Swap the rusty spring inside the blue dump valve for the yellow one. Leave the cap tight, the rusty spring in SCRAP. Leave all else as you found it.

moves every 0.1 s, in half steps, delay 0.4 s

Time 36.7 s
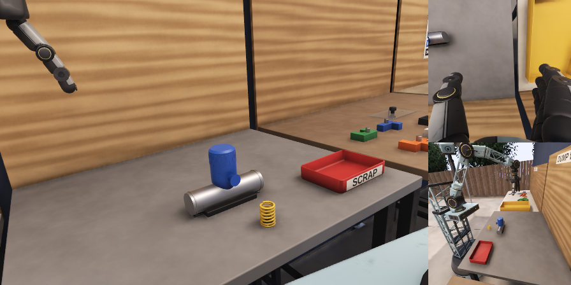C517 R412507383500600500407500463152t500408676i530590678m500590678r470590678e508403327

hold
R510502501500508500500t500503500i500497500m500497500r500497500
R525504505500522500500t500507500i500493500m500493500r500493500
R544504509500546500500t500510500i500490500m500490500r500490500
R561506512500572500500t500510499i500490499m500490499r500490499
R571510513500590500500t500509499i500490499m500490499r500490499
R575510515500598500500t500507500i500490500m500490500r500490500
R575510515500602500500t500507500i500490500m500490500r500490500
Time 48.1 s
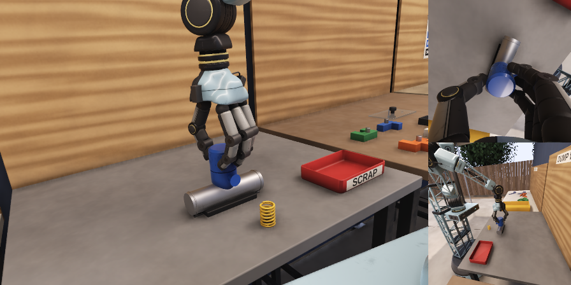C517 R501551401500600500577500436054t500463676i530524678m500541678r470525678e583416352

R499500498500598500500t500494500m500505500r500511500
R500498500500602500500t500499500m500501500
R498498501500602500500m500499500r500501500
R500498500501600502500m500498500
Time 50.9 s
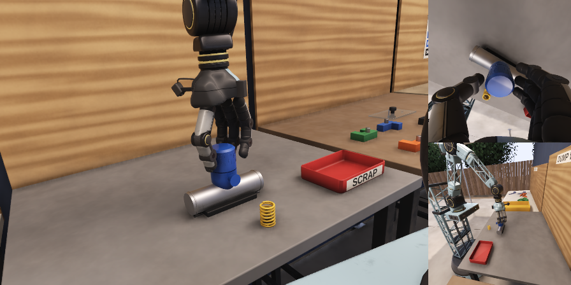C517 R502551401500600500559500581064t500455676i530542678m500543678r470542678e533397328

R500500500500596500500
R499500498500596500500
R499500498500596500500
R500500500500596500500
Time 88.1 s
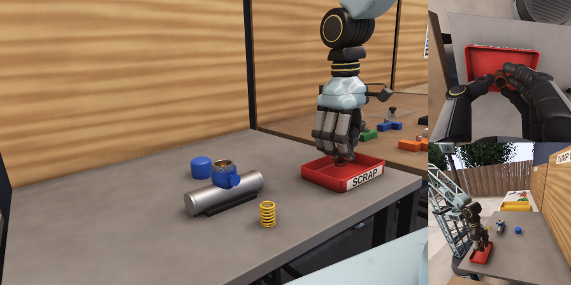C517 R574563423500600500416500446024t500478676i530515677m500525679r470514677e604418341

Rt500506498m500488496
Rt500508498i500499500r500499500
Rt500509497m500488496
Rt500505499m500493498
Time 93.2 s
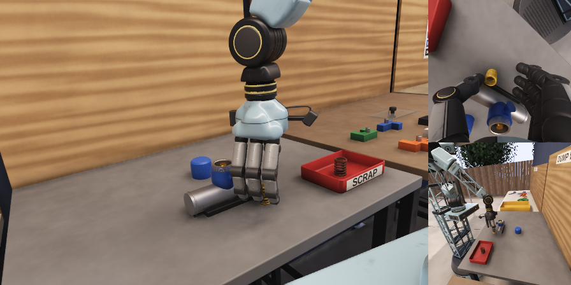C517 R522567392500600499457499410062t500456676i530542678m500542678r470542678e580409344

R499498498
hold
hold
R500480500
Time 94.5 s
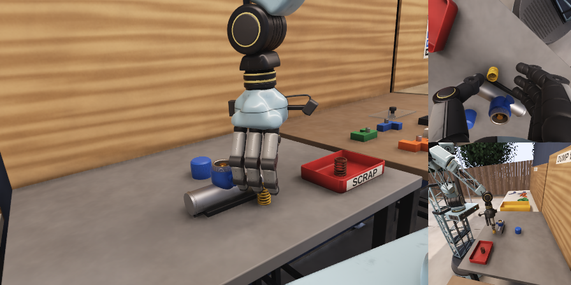C517 R522561392500600500457500410062t500456676i530542678m500542678r470542678e581406339

R500510533500470500500i500498500m500498500r500499500
R500526533500470500500t500513498i500494500m500493499r500494500
R502538521500480500500t500502500i500498500m500498500r500498500
R500540507t500507499i500496500m500495500r500496500
R498532504t500494501i500501500m500501500r500500501
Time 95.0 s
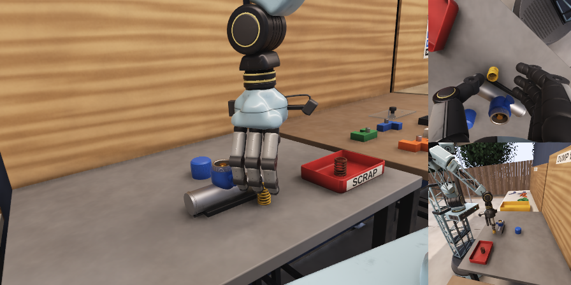C517 R522561393500600500460500408061t500456676i530542678m500541678r470542678e581407340

R496522505t500489502r500501500
Rt500486503i500501500r500501500
Rt500483503
Rt500482503
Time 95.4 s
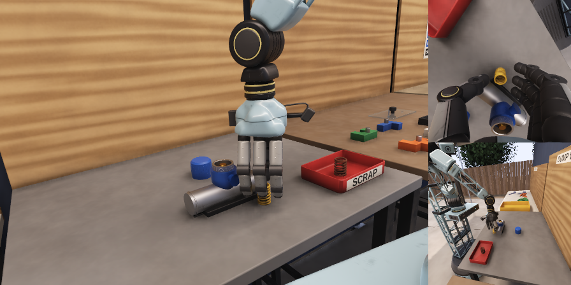C517 R523567397500600500475500403045t500468674i530538678m500537678r470538678e584413348

Rt500480503
Rt500479504
Rt500491503i500498500m500498500r500498500
Rt500500502i500495500m500495500r500495500
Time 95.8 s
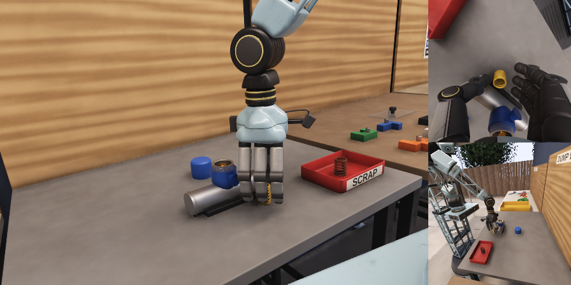C517 R523569397501600501474501403045t500469674i530538678m500538678r470538678e583414349

R495506511498496501500t500505502i500492500m500492500r500491500
R491508511t500507502i500490500m500490500r500489500
R487508509498498501500t500507501i500489500m500489500r500489500
R488506508t500502501i500488500m500488500r500489500
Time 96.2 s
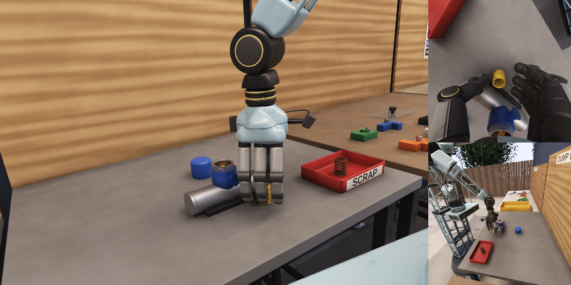C517 R523569397501600501474501403047t500468674i530538678m500538678r470538678e583414349

Rt500496501i500495500m500501500r500495500
Ri500495500m500501499r500495500
Rt500503499i500499499m500494498r500498499
Rt500512496i500493497m500487497r500493497
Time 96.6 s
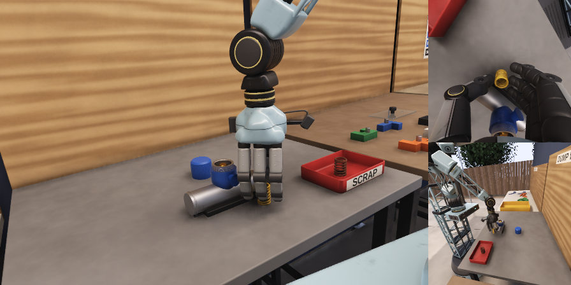C517 R522570398500600500475501403026t500479674i530528678m500528678r470527678e583415350

Rt500521491i500489495m500481495r500489495
Rt500521491i500490496m500480494r500490496
Rt500517493i500494498m500478494
Rt500514494i500498500m500476493r500498500
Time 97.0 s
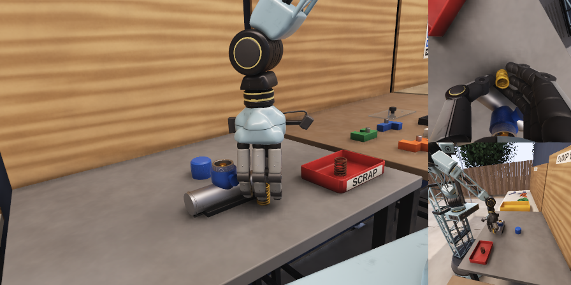C517 R522570398500600500475500403025t500480674i530520678m500529678r470520678e583415351

Rt500510496i500501501m500480495r500500501
Rt500508497i500503502m500481495r500501501
Rt500506498m500482496r500501501
Rt500505499i500503502m500483496
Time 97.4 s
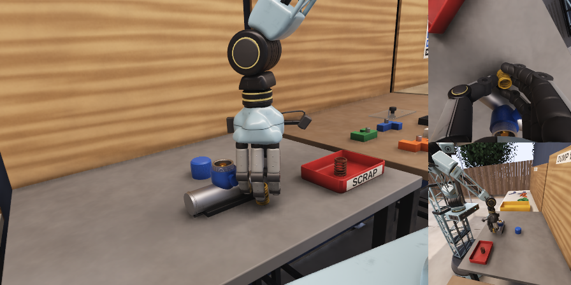C517 R521570399500600500476500403022t500486672i530511673m500532679r470512674e583415351

Rt500504499i500503501m500484496r500501500
R499500498t500502500i500503501m500485497r500502501
R498486501t500502500i500503501m500486497
R498468501t500501500m500487497r500502501
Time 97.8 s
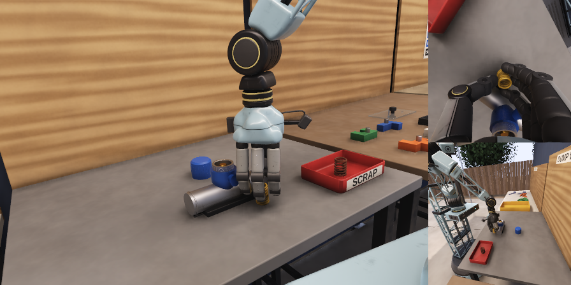C517 R521570399500600500476500403022t500486673i530512675m500532679r470513675e583415351

R499452498i500502500
R497450499t500502499i500502500m500490497r500501500
R497466499t500502499i500502500
Rm500490497
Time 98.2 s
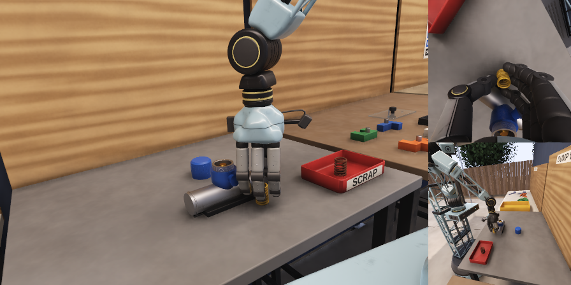C517 R521569399500600500476500403023t500484674i530515676m500530680r470514676e583415350

Rr500502500
Rt500502499i500502500m500492498
Rt500503499
Rt500504499i500501500
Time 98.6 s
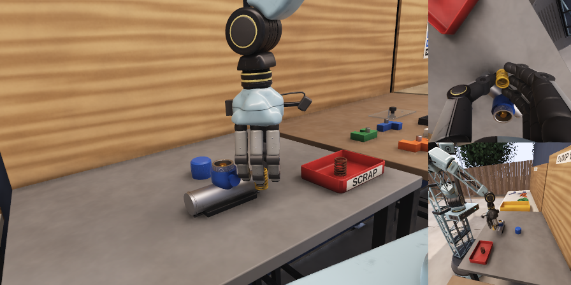C517 R521561399500600500476500403024t500481675i530517677m500528679r470516677e584411344

R500496500500498500500t500506498i500499500m500492498
R500482500500486500500r500499500
R498464501500474500500
R496440501500462500500t500506498i500499500m500491498e529494471
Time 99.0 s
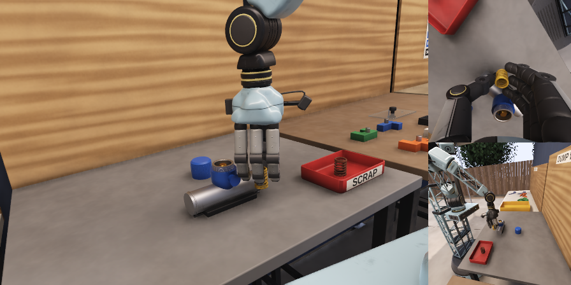C517 R521561399500600500475500403025t500480675i530519677m500528679r470518677e584411344

R488424501500454500500t500508498i500498500m500490498r500499500
R479422502500450500500t500509497m500489497r500498500
R467434505497450499500t500509496i500498499r500498499
R448456508497450499500m500487496
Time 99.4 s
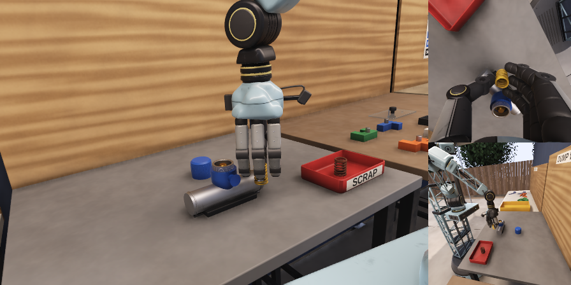C517 R521557399500600500485500401024t500480675i530518677m500528679r470518677e586410342

R434480513498450501500t500509497i500498500r500498500
R427502513500454500500t500507498m500486496r500499500
R435516510500464500500
R457522507500478500500m500488497
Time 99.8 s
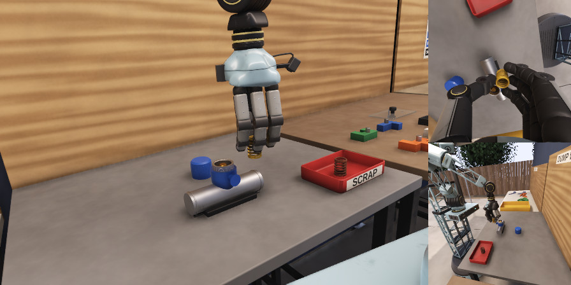C517 R517542399500600501519500402023t500482675i530517676m500529679r470516677e591409337

R479524502t500504499i500502501m500489498r500502501
R494516499t500502500i500503501m500490498r500503501
Rt500499500i500504501m500492498r500504501
hold
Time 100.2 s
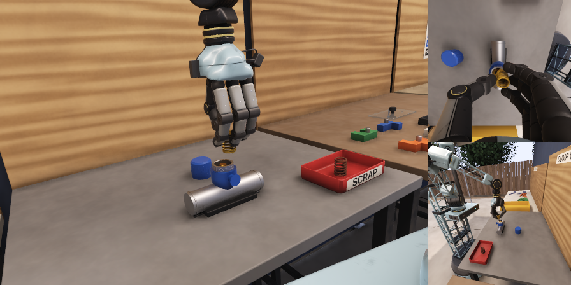C517 R503541402500600500550500413023t500482675i530515676m500529679r470515676e588415348

Rt500501500
Rt500503499
Rt500505498
hold
